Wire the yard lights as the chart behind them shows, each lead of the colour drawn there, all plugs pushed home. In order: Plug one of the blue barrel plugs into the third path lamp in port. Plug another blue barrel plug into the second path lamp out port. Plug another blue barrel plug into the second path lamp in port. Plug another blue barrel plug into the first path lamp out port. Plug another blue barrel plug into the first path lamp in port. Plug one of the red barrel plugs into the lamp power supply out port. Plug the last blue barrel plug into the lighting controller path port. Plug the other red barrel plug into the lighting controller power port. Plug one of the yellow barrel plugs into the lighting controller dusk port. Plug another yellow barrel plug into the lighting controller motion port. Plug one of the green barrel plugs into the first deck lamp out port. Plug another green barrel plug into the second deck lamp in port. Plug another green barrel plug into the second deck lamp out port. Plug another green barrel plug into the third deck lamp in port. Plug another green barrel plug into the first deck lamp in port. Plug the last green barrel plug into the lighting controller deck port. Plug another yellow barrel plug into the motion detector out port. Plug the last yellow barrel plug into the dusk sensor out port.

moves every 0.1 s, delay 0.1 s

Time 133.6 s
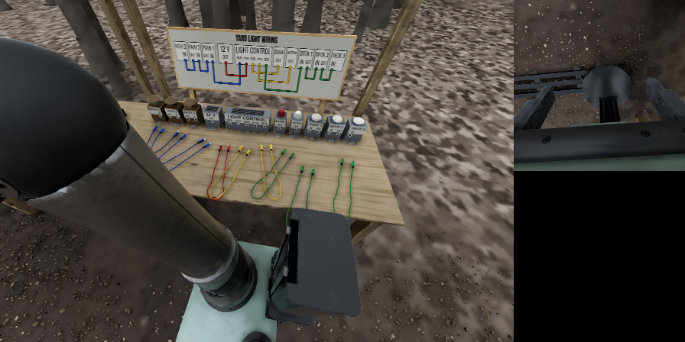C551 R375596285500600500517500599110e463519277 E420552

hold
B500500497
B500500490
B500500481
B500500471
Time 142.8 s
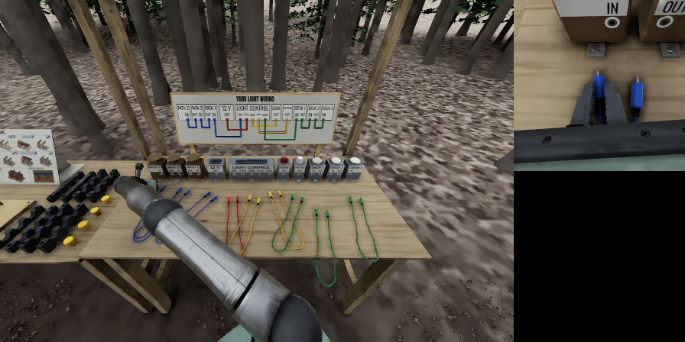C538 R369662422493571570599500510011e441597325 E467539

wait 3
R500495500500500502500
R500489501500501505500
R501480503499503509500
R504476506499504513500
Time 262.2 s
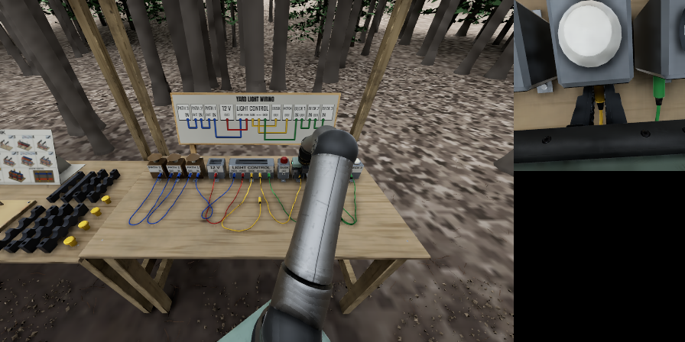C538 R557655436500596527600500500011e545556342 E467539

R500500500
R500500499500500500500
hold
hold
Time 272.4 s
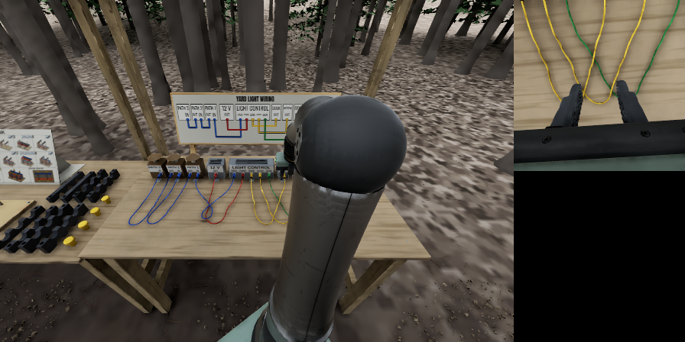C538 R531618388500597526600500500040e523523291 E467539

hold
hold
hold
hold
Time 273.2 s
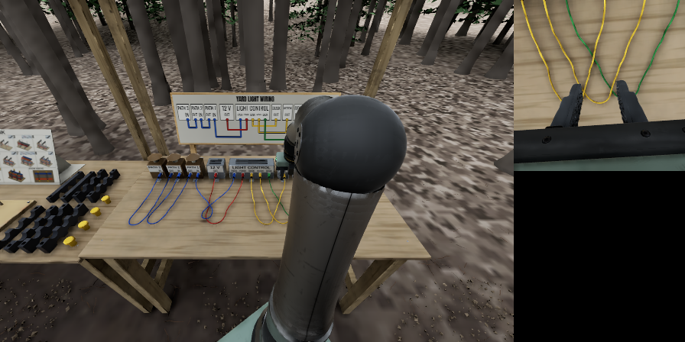C538 R531618388500597526600500500040e523523291 E467539

done
